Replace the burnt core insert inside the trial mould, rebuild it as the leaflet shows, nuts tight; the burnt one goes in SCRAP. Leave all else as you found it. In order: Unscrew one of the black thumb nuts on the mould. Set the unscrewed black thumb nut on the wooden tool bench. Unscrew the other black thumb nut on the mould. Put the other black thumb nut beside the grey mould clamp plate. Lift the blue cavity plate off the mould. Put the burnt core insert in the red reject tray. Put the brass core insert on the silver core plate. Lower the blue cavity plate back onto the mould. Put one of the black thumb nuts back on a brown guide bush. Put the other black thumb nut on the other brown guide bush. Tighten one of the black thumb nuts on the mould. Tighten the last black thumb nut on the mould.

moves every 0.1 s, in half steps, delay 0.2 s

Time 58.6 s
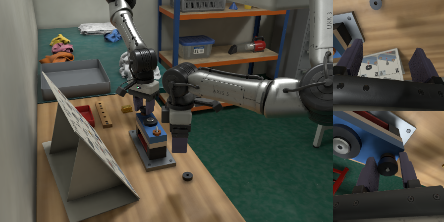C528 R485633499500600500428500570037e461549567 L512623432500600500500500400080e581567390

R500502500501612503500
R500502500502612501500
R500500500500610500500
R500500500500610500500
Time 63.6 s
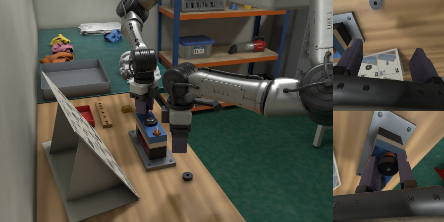C528 R485633498500600500540500591031e468559574 L512623432500600500500500400080e581567390

R497500501500390500500
R497500501500390500500
R497500501499388502500
R497500501499388502500
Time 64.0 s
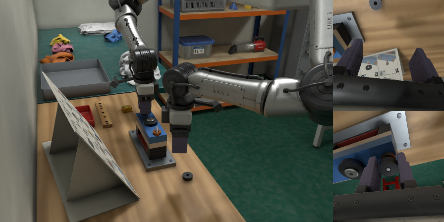C528 R485633499500600500462500593031e462552569 L512623432500600500500500400080e581567390

R497500501500390500500
R497500501500390500500
R497500501500394500500e481458462
R497500501500420500500
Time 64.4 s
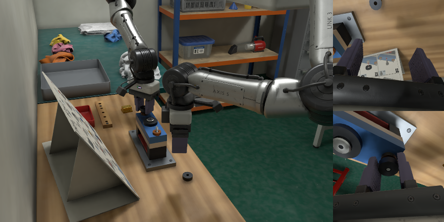C528 R485633499500600500407500537031e458544563 L512623432500600500500500400080e581567390

R497500501500450500510
R497500501500476500507
hold
hold
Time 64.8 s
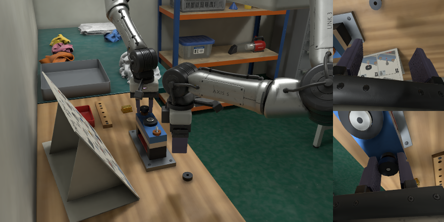C528 R485633499500600500401500487030e456539559 L512623432500600500500500400080e581567390

hold
hold
R504500497500508500500
R503500499500546500500
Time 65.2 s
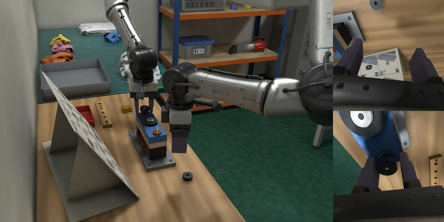C528 R485633499500600500401500486038e456539559 L512623433500600500499500400080e581567390

R501500498500586500500
R500502500500606500500
R500500500499610502500
R500500500499612502500
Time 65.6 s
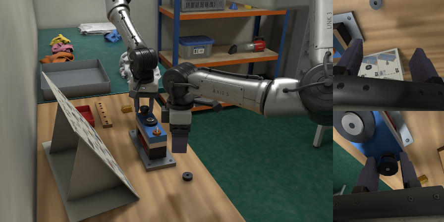C528 R485633499500600500404500527038e458544563 L512623433500600500500500400080e581567390

R500500500500610500500
R500502500500610500500
R500500500500610500500
R500500500500612500500
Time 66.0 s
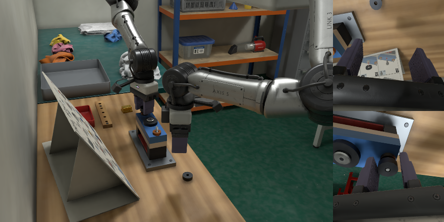C528 R485633499500600500452500588038e463552570 L512623433500600500500500400080e581567390

R500500500500612500500
R500502500500610500500
R502502501500610500500
R500500500500610500500
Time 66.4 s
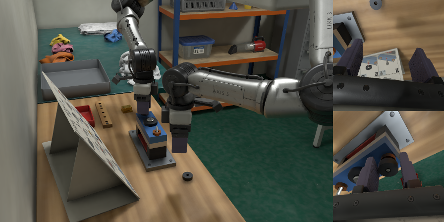C528 R485633499500600500531500595038e469560574 L512623432500600500500500400080e581567390

R501500498500610500500e530530512
R501500498502610501500
R501500498502612501500
R500500500499612502500
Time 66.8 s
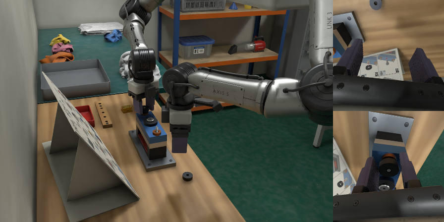C528 R485633499500600500590500544038e475567577 L512623433500600500500500400080e581567390

R499500502499610502500
R500500500500610500500
R501502498500612500500
R501502498500610500500e541532502
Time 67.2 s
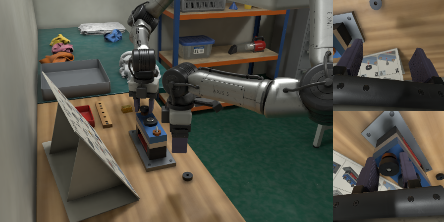C528 R485633499500600500594500466038e484575580 L512623433500600500500500400080e581567390

R502500501500610500500
R500498500499610502500
R500500500500610500500
R500502500500612500500
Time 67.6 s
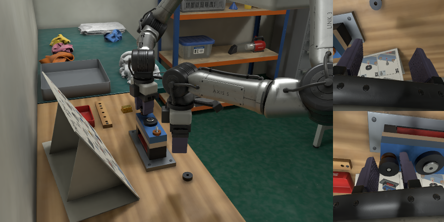C528 R485633499500600500541500409038e494582580 L512623433500600500500500400080e581567390

R500500500500612500500e556532490
R500500500500610500500
R500500500502604501483
R500502500502580501500
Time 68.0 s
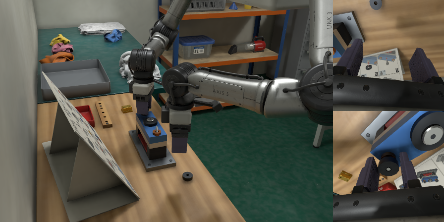C528 R485633499500600500462500408038e506589578 L512623432500600500500500400080e581567390

R501500498499548502500
R500500500499522502500
hold
hold
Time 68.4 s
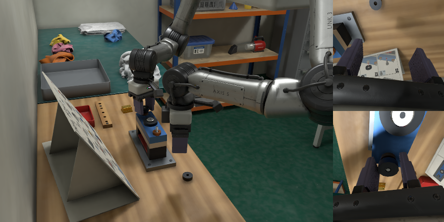C528 R485633499500600500422500437032e514592575 L512623432500600500500500400080e581567390

hold
hold
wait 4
R499500497500456500500e466486510
R499498497500410500500
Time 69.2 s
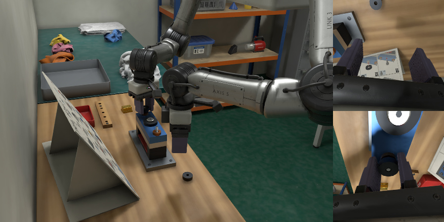C528 R485633499500600500421500438031e514592575 L512623433500600500500500400080e581567390

R499498497500390500500
R501498498500388500500
R501498498500388500500
R501500498500388500500e437462507
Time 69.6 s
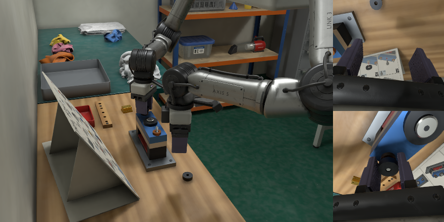C528 R485633499500600500480500402031e502587579 L512623433500600500500500400080e581567390

R501500498500388500500
R500500500500388500500
R500500500500390500500
R500500500500390500500
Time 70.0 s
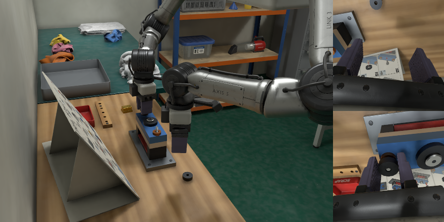C528 R485633498500600500558500418031e490579580 L512623433500600500500500400080e581567390

R500500500500390500500
R500500500500388500500
R500500500500388500500e456462490
R500500500500390500500
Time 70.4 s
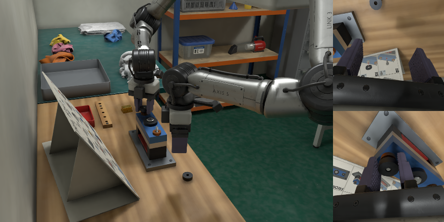C528 R485633498500600500599500485031e481572579 L512623433500600500500500400080e581567390

R500500500500390500500
R500500500500388500500
R500500500500388500500
R498500499500390500500
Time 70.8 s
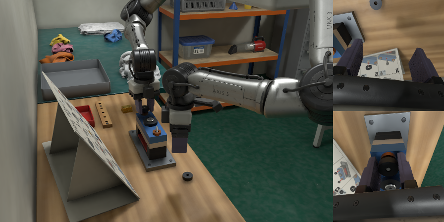C528 R485633498500600500579500561031e473565576 L512623433500600500500500400080e581567390

R498500499500390500500
R498500499500390500500e468460478
R498500499500388500500
R498500499500388500500
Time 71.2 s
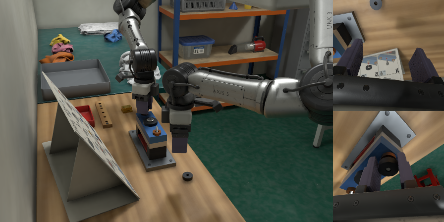C528 R485633498500600500511500599031e466557572 L512623433500600500500500400080e581567390

R498500499500390500500
R498500499500390500500
R498500499500388500500
R498500499500388500500
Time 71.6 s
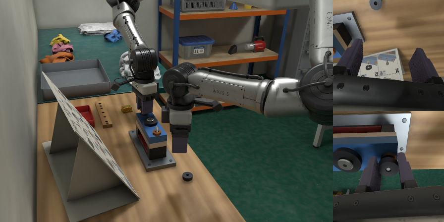C528 R485633499500600500436500577031e461549567 L512623433500600500500500400080e581567390

R498500499500390500500
R498500499500394500500
R498500499500420500500
R498500499500452500510
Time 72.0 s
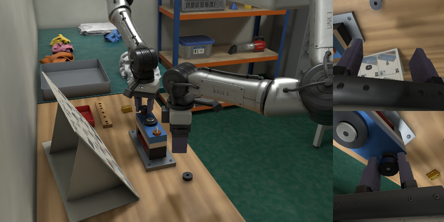C528 R485633499500600500400500509031e457542561 L512623433500600500500500400080e581567390

R498500499500478500506
R498500499500492500500
hold
R503500499500508500500
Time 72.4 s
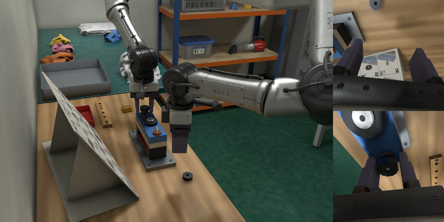C528 R485633499500600500401500486041e456539559 L512623433500600500500500400080e581567390

R503500499500546500500
R501500498500586500500
R500500500500608500500
R500500500500612500500
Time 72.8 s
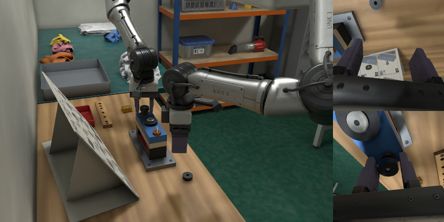C528 R485633498500600500401500517037e458543562 L512623432500600500500500400080e581567390

R500500500500612500500
R500500500499612502500
R500500500499612502500e520534523
R500500500500612500500
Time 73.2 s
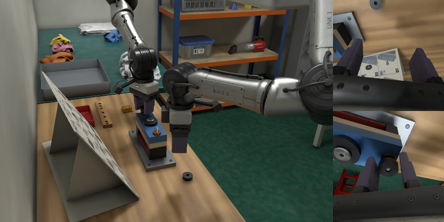C528 R485633498500600500444500583037e462551568 L512623432500600500500500400080e581567390

R500500500500612500500
R500500500500612500500
R500502500500612500500
R500502500500612500500
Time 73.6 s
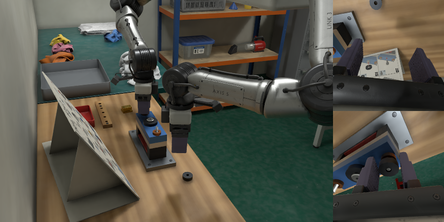C528 R485633498500600500522500597037e467558573 L512623433500600500500500400080e581567390

R500500500500612500500
R501500498500612500500
R501500498500612500500
R500500500500612500500e532532511
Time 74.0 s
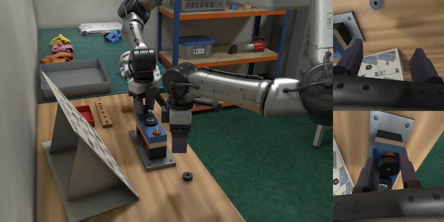C528 R485633498500600500586500550037e474566577 L512623433500600500500500400080e581567390

R502500501500612500500
R500500500499612502500
R501502498500612500500
R500502500500606500483
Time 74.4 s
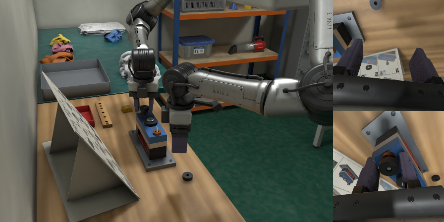C528 R485633498500600500596500472037e481573579 L512623433500600500500500400080e581567390

R500500500502580501500
R500500500502548501500
R500500500500522500500
R500500500
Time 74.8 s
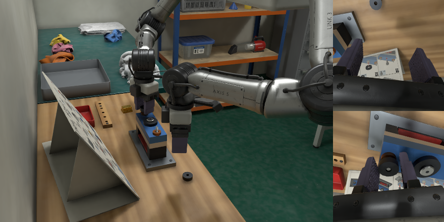C528 R485633498500600500564500423032e489579580 L512623433500600500500500400080e581567390

hold
hold
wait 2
R500500500500454500500e476480499
R501500498500410500500
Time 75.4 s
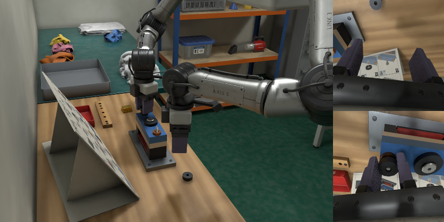C528 R485633498500600500562500421029e489579580 L512623433500600500500500400080e581567390

R501500498500388500500
R500500500500388500500
R500500500500388500500
R500500500500388500500
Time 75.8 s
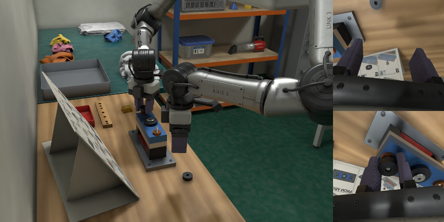C528 R485633498500600500596500472029e480572579 L512623433500600500500500400080e581567390

R500500500500386500500
R500500500500386500500e460460485
R500500500500388500500
R500500500500388500500
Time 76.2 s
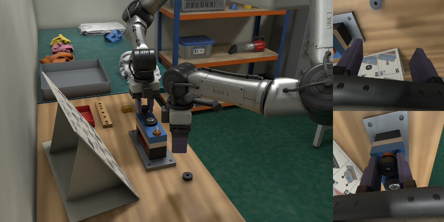C528 R485633498500600500586500551029e473564576 L512623433500600500500500400080e581567390

R498500499500388500500
R498500499500388500500
R498500499500388500500
R498500499500388500500
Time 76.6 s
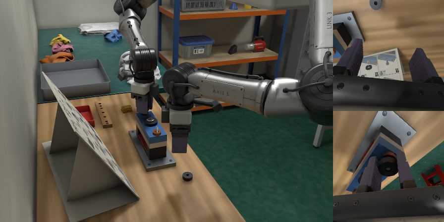C528 R485633498500600500522500597029e466557572 L512623433500600500500500400080e581567390

R498500499500388500500
R501500498500388500500
R501500498500388500500e475458465
R500498500500394500500
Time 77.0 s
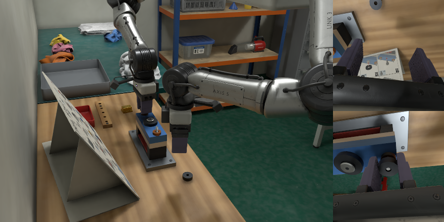C528 R485633499500600500445500583029e461550567 L512623433500600500500500400080e581567390

R500494500500432500500
R501492498500474500500
R500494500
R500496500
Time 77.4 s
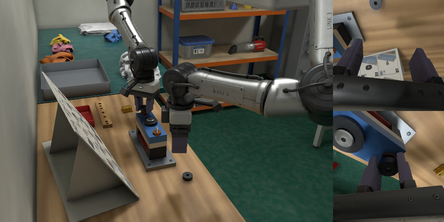C528 R485632498500600500407500537029e458543563 L512623432500600500500500400080e581567390

hold
hold
R500480500500502500500
R500462504500506500500 L498500504500502500500
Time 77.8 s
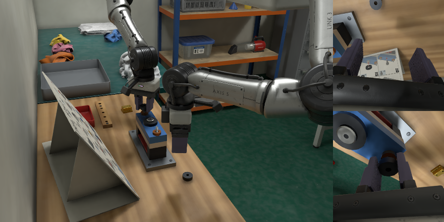C528 R485631498500600500407500536029e458543563 L512623433500600500500500400080e581567390

R507464523500516500500 L488500525500510500500
R515482547500530500500 L477500551500524500500
R523512571500550500500 L467500582501544498500
R527538582500566500500 L459500598500564500500e418510540
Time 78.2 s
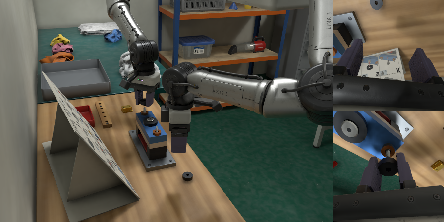C528 R486625501500600500410500544029e457541569 L510623435500600500494500400080e577569392

R529558581500576500500 L454504604500576500500e408504547
R527566573500580500500 L454506604500584500500
R523574567500580500500 L456512605500586500500
R519580561500580500500 L456516603500582500500
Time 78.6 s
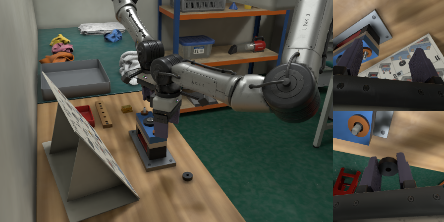C528 R492634518500600500441500581029e464550585 L502624456500600500449500414080e559570402

R516588550500574500500 L459528598500572500500
R513590537500564500500 L462540586500560500500
R509576522500544500500 L476550555502540501500
R504556511499526502500 L489552523502520501500
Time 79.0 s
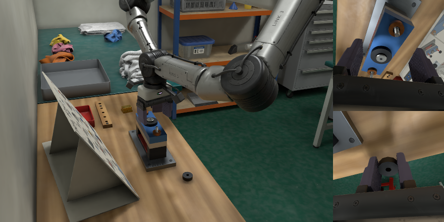C528 R495651529500600500493500600029e475561594 L493629477500600500411500455080e543571417

R500532500499512502500 L499548502500506500500
R501514498 L501540498
L500526500
R500500500500500500521 L500514500500500500465
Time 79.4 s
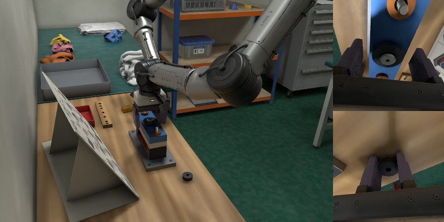C528 R496662531500600500511500599029e479565593 L491639482500600500405500468080e542573422

hold
hold
hold
R500500500
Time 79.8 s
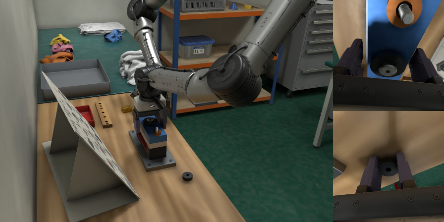C528 R496662531500600500511500599036e479565593 L491642482500600500405500468079e543574423

hold
hold
hold
hold
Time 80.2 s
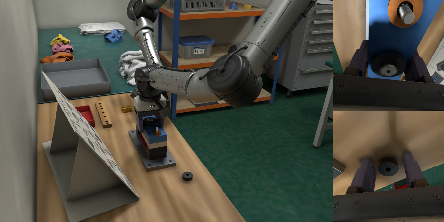C528 R496662531500600500511500599050e479565593 L491642482500600500405500468058e543574423

hold
L500482500
L500464500
L497448501
R498496499 L497440501
R498474499500504500500 L497440501
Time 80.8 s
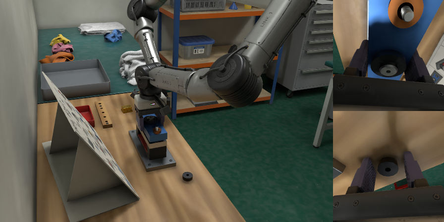C528 R497662531500600500511500599050e479565593 L491637482500600500405500467058e542572421

R498448499500510500520 L498444499
R496420494500524500500 L503448490e494482475
R497404488500538500500 L512450475e502480463
R496396471500550500500 L527462444e526480442
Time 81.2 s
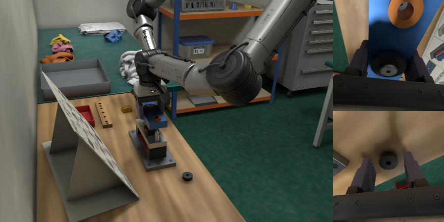C528 R496655531499600500516500599050e477562597 L491626482500600500405500468058e541569417

R492398456500558500500 L541480420e549482426
R490410439500564500500 L549498404e564482420
R488424425500566500500 L550508402e569482422
R485444408501566498500 L550512402500500500500e573480429
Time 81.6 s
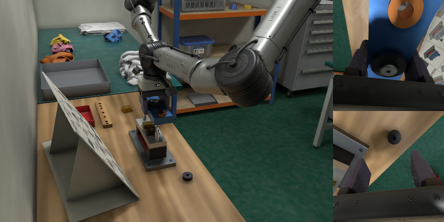C528 R495633525499600500551500586070e475559598 L498620469500600500405500468058e549565403

R482464396501564498500 L549516404e574476436
R480484390500558500500 L549518404e573474442
R480500395499550502500 L546520409e569474449
R486508415500536500500 L538516427e556478463
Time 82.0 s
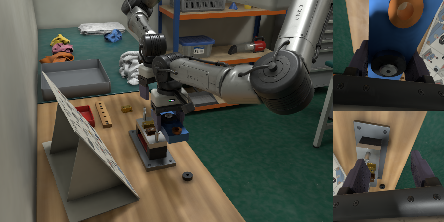C528 R492623506500600500584500554070e474565582 L508624449500600500405500468058e565561389

R490510439500522500500 L525510448e538482476
R493508470 L512504475e520490487
R495504491499502502500 Le504496495
hold
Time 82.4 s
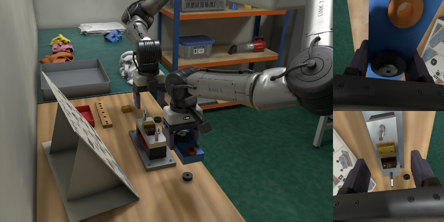C528 R489624489500600501594500533070e476569569 L515628435500600500405500468058e574557384

hold
hold
hold
R503508484500500500486
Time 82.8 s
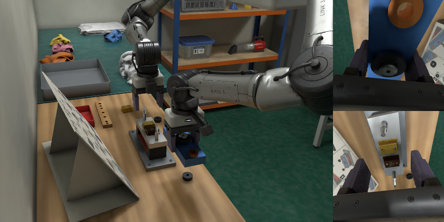C528 R489624489500600500595500533070e476569569 L515628435500600500405500468058e574557384

R509520469
R516534450
R518544444
R514550453
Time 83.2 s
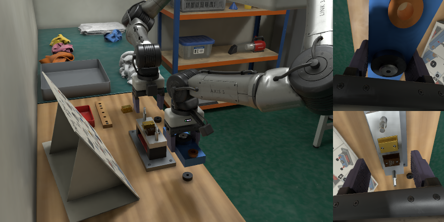C528 R490627485500600500595500533070e478571563 L515628435500600500405500468058e574557384

R510552471
R503544488
R502532496
R498520499
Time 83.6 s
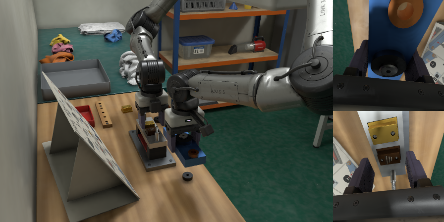C528 R493638477500600501594500533056e482575556 L515628435500600500405500468058e574557384

R498510499
hold
hold
R500500500500500500472
